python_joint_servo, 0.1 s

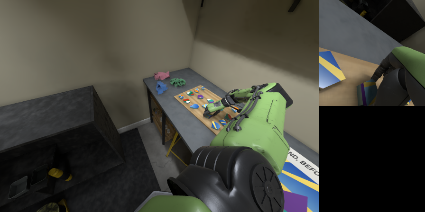R joints -59 90 48 64 41, 257 -665 29, 14 -11 -98, 62 78 0, 31, tips 15 15 124, 15 79 126, 6 44 73, -10 40 65. Torso joints 695. Base. Head -40 45. Camera 100 -71 635, 55 -44 -71, -64 -77 -2
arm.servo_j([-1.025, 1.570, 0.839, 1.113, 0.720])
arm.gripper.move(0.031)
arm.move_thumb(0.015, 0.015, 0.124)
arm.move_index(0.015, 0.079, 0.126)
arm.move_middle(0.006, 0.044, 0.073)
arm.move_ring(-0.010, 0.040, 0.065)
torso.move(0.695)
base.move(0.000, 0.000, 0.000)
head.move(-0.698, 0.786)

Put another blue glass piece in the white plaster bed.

arm.servo_j([-1.025, 1.571, 0.836, 1.115, 0.721])
arm.gripper.move(0.016)
arm.move_thumb(0.016, 0.025, 0.123)
arm.move_index(0.016, 0.069, 0.125)
arm.move_middle(0.006, 0.044, 0.071)
arm.move_ring(-0.010, 0.040, 0.062)
head.move(-0.695, 0.786)
